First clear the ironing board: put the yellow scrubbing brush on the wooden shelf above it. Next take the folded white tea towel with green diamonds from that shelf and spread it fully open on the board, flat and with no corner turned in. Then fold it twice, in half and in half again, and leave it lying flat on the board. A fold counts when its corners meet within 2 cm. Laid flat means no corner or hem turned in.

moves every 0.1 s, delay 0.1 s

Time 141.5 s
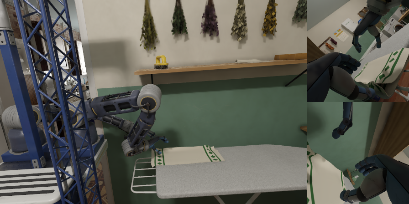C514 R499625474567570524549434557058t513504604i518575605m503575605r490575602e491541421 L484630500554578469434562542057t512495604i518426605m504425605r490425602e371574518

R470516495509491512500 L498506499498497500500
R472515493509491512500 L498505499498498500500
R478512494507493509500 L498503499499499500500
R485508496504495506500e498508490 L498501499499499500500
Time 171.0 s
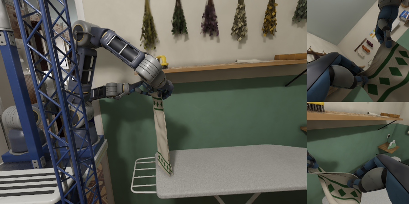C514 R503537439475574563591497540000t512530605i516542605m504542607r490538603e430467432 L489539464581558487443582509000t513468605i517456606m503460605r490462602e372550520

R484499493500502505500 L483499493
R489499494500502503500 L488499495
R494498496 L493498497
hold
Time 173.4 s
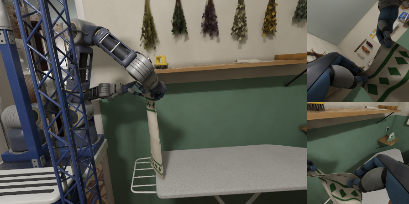C514 R496537436471571564593505536000t512530605i516542605m504542607r490538603e426465432 L481538461581558487443582509000t513468605i517456606m503460605r490462602e368550522

hold
hold
hold
hold
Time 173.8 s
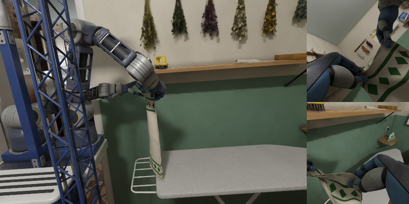C514 R496537436471571564593505536000t512530605i516542605m504542607r490538603e426465432 L481538461581558487443582509000t513468605i517456606m503460605r490462602e368550522

hold
hold
hold
hold
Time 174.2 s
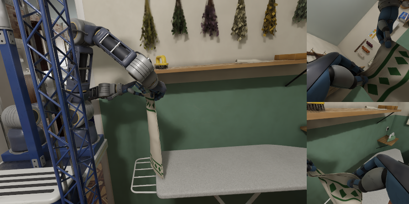C514 R496537436471571564593505536000t512530605i516542605m504542607r490538603e426465432 L481538461581558487443582509000t513468605i517456606m503460605r490462602e368550522

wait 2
R504501500500500501500 L504501501
R510504502500500502500 L510504503
R516506505499500503500 L516506504
R519507506499500503500 L520507506e510507496
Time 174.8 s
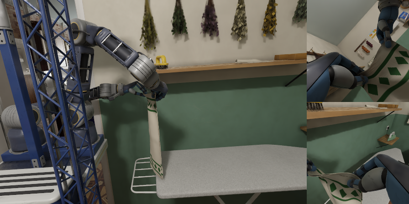C514 R498537437470571564593506537000t512530605i516542605m504542607r490538603e429466432 L484539462581558487443582509000t513468605i517456606m503460605r490462602e369550522

R521508506499500503500 L522508507500501500500e512508495
R522509507499500504500 L522509508e511505495
R523509507499500504500 L523508507500500501500e511502495
R523509506499500503500 L523508507e514500493
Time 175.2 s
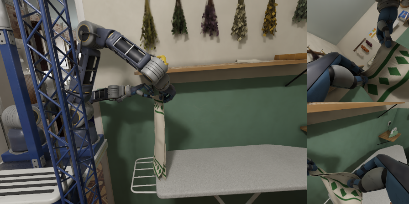C514 R507541440466570563592512537000t512530605i516542605m504542607r490538603e437469433 L493543466580558486443582509000t513468605i517456606m503460605r490462602e374553520

R524510507499500503500 L524509507501499502500e515498492
R525510508499501504500e514506501 L525509508501498503500e516494491
R526510507499501504500e523514501 L527509507501498504500e517492489
R526511506499500504500 L527510508501498504500
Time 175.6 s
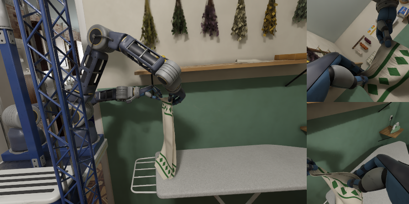C514 R520547445462569561592518535000t512530605i516542605m504542607r490538603e450475433 L506548470578561488439579509000t513468605i517456606m503460605r490462602e383551515

R526511508499500504500 L526510508501498504500
R526511508499500504500 L525510508501498504500
R526512507498500504500 L526510507501498504500
R525512507498500505500 L526512507500498504500
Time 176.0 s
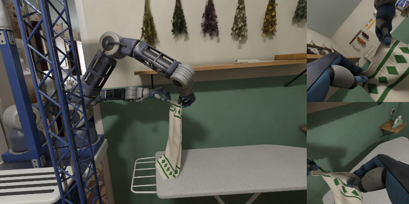C514 R530551448458568560590524536000t512530605i516542605m504542607r490538603e458481435 L516553474575566491435575508000t513468605i517456606m503460605r490462602e389547511

R525513507499500505500 L525513506500497504500
R524514507499501504500 L525513506501497504500
R523514506498501504500 L524512506501498504500
R521512505498500504500 L522512506501498504500
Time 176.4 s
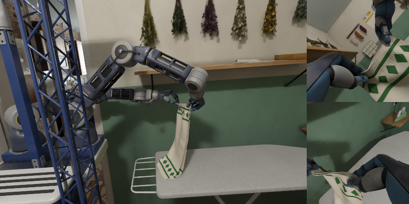C514 R541558452453567558588532535000t512530605i516542605m504542607r490538603e469491437 L528559478571570494430571506000t513468605i517456606m503460605r490462602e398543503

R517510504499500503500 L517509505501498503500
R511506503500500502500 L511505503500499502500
R505502501500500501500 L504502501
hold
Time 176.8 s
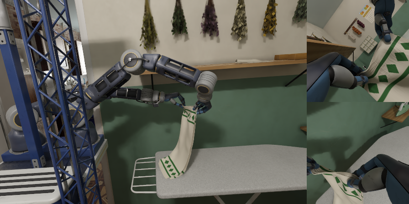C514 R549562455450565556586537534000t512530605i516542605m504542607r490538603e476499438 L536564480567574495426568505000t513468605i517456606m503460605r490462602e405539494

hold
R498498499500500500500
hold
hold
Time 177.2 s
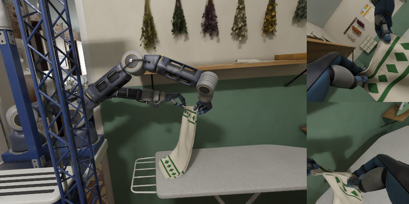C514 R550563455449565556586538534000t512530605i516542605m504542607r490538603e476500438 L536564481567574495426567505000t513468605i517456606m503460605r490462602e405538493

R499499498
hold
hold
L499498499
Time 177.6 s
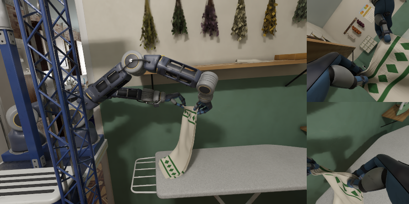C514 R550563455449565556586538534000t512530605i516542605m504542607r490538603e476500438 L536564481567574495426567505000t513468605i517456606m503460605r490462602e405538493

hold
hold
hold
hold
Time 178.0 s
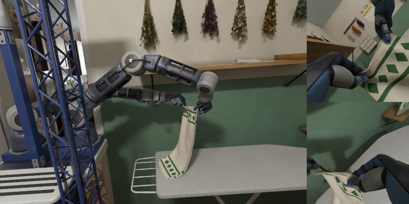C514 R550563455449565556586538534000t512530605i516542605m504542607r490538603e476500438 L536564481567574495426567505000t513468605i517456606m503460605r490462602e405538493

hold
hold
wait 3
R500491499 L500492499501499500500
R500486500500500499500 L501487499501499501500
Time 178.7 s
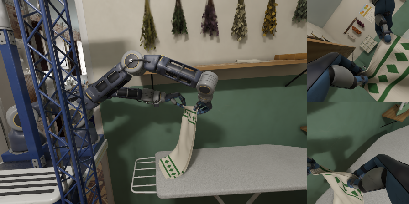C514 R550563455449565556586538534000t512530605i516542605m504542607r490538603e476500438 L536564481567574495426567505000t513468605i517456606m503460605r490462602e405538493

R499494500500498496500 L500495499
R499507499501496492500e497497495 L499507500
R498516499502495489500 L499517500
R497519499502495487500 L499521500
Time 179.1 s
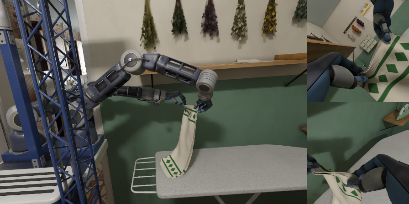C514 R550562455452568555587532537000t512530605i516542605m504542607r490538603e476499438 L537563481567575496426567505000t513468605i517456606m503460605r490462602e406536492

R497522499501495486500 L499522500e501523504
R498522499501495486500 L500522499500501501500e501521501
R498522499502494486500 L500523499e502521500
R497522499502494486500 L499522499e500520501
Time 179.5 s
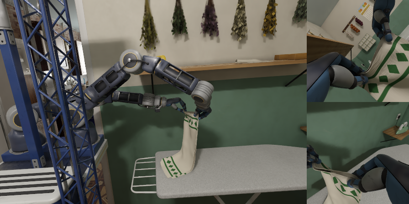C514 R550573456464576553588510545000t512530605i516542605m504542607r490538603e476499434 L537574481566575496425566505000t513468605i517456606m503460605r490462602e407547493

R497522499502494486500 L499522500
R497522499502494486500 L499523500
R497522499502494486500 L499522499
R496522498501494486500 L498522499
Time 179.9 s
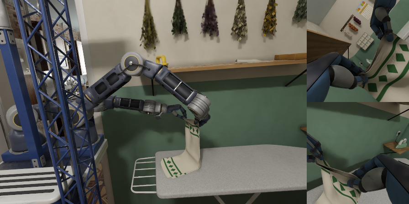C514 R550582456474580553585493553000t512530605i516542605m504542607r490538603e477501431 L538583481566575496425566505000t513468605i517456606m503460605r490462602e407554493

R494521498501494486500 L497522498500501501500
R493522498502495486500 L496522498
R493522498502494486500 L495521498501502501500
R492523497502494486500 L494521498501503502500
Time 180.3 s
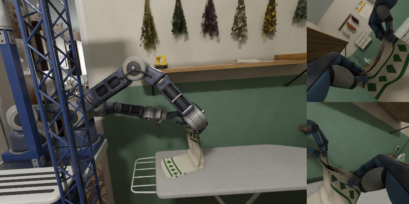C514 R548592455486583554577474559000t512530605i516542605m504542607r490538603e480506427 L537593481565576495424565506000t513468605i517456606m503460605r490462602e407562492

R491522496502494486500e505516483 L493520498500503502500
R489522496502494486500e504517482 L492521497500503502500
R488521496502494486500 L490520497500503502500
R488521496501494486500 L489519497501503503500
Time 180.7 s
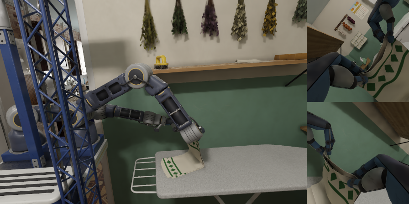C514 R545604454501583556562456565000t512530605i516542605m504542607r490538603e483515418 L534605480562578492423563510000t513468605i517456606m503460605r490462602e406567493

R486521495501494487500 L488519496501503503500
R484521494502494487500 L487519495500504502500
R480522493502495487500 L482521494500506503500
R476523492502495487500e503519489 L478522493501508503500
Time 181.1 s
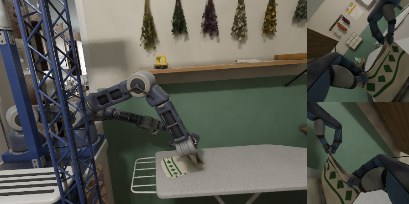C514 R539614452512580559546443568000t512530605i516542605m504542607r490538603e484523412 L528614479558580489421559515000t513468605i517456606m503460605r490462602e403569496

R474521491502495487500e505519495 L476521492501509503500
R474520491501495488500 L475520492501509503500
R476518491501496491500e503516496 L476515492501507503500
R478515492501497495500e504515501 L478513493501506503500
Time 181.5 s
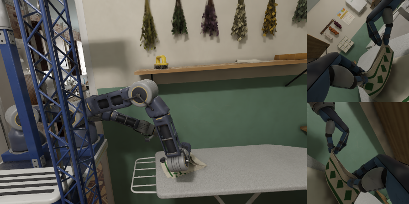C514 R530622449521576562531435569000t512530605i516542605m504542607r490538603e486529410 L520622476554583484421556525000t513468605i517456606m503460605r490462602e399570500

R479513493e503511501 L480511494501505502500
R479513492500500499500e500508495 L480510493501504502500
R481512492e500508495 L481509493501504502500
R485510493e501507499 L485506494501504502500
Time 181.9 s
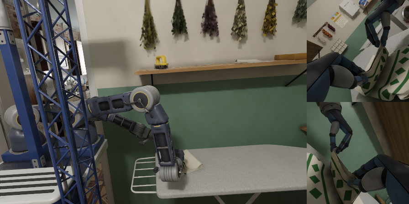C514 R521629446523574563526433569000t512530605i516542605m504542607r490538603e487534409 L511628472549585481421553531000t513468605i517456606m503460605r490462602e395570504

R491505496e502505503 L491503497500502501500
Re501501502
hold
hold
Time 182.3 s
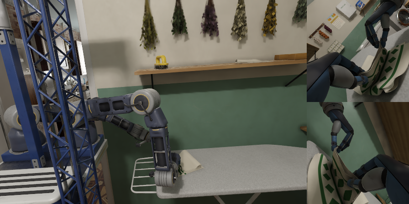C514 R517632444523574563526433569000t512530605i516542605m504542607r490538603e487537409 L507630471547586480421551534000t513467605i517456606m503460605r490462602e393570506

R498500499 L499504498
R496500498 L499509497
R494501497 L499511496
R494501497500499500500 L499511496
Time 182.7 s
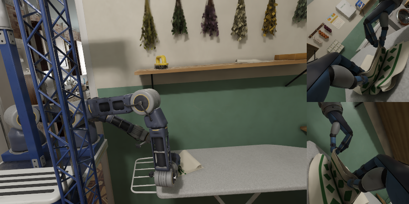C514 R516632444523574563526433569000t512530605i516542605m504542607r490538603e487537409 L507633471547586480421551534000t513467605i517456606m503460605r490462602e393572505

R493503497 L496510496
R491504497 L493509496
R490505497 L490507496
R490506497e502506503 L488504496
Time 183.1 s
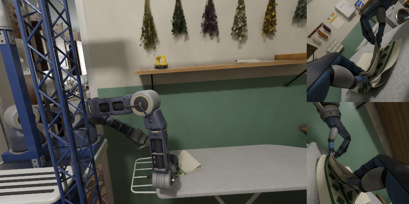C514 R513634443523574563526433570000t512530605i516542605m504542607r490538603e487538408 L505637469547586480421551534000t513468605i517456606m503460605r490462602e392576504

R491506497e504507508 L487503497
R492505498e503506506 L488502498
R495503498e501503502 L492501498
Re501502502
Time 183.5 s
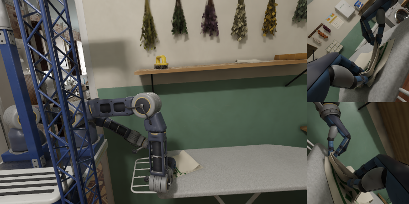C514 R510637442523574563526433570000t512530605i516542605m504542607r490538603e488541410 L500639468547586480421551534000t513468605i517456606m503460605r490462602e387579507

L499499499
hold
R499499499
hold
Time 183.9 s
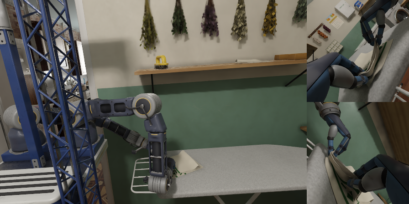C514 R509637442523574563526433570000t512530605i516542605m504542607r490538603e488541411 L500640468547586480421551534000t513468605i517456606m503460605r490462602e387580507

Rt501512496i501496499m500499498r499505500 Lt500490496i500506497m500499499r499495501
R500500500t501499499i502509501m499509499r499512501 L500498499t500503499i501492501m500488501r499488501
R501501500t500490499i501516501m500513499r499518501 L501498498t499513500i500486500m500484501r499481500
R502501500t500488499i501517500m500516499r500516500 L501498498t499515500i500484500m501486500r500487500
R502501500t500490500i500512499m500510500r501510499 L501497498i500490499m501490500r501492499
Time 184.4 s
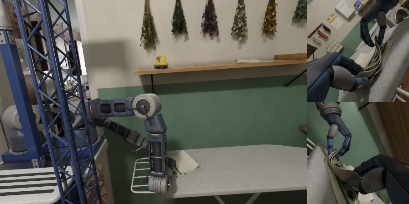C514 R510637442523574563526433570014t513526604i517552606m503552606r489552603e488542411 L500639468547586480421551534014t513474605i518447606m503447606r489448603e387579507

R502502500i500505499m500505500r501505499 Lt500505500i500497499m500495500r501494500
R502502500 L500498498t500501500
R502501501 L501498497r500497500
R502501501r500501500 L501497497
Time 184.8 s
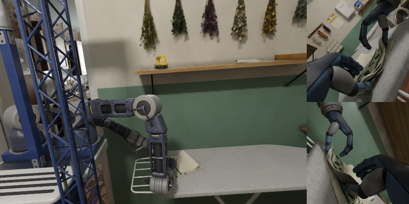C514 R511639443523574563526433570029t513519604i518560605m503560605r490559602e489543411 L501639467547586480421551534028t512481605i518441605m503441605r490440602e388579507

R502501500
L500498499
R500500499
hold
